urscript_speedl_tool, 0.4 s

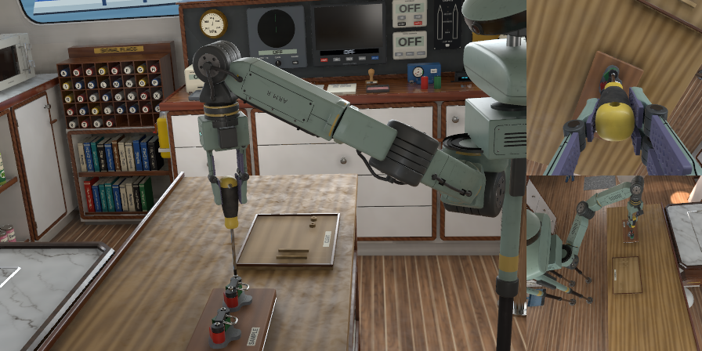R -95 439 1234, 0 100 0, 97 0 24, 31. Base. Camera 685, -2 31 95, 100 7 0

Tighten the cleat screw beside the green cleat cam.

speedl(in_tool([-0.003, -0.002, 0.000, 0.00, -0.01, 2.01]), a=5)
rq_move(255)
set_base([0.000, 0.000, 0.000])
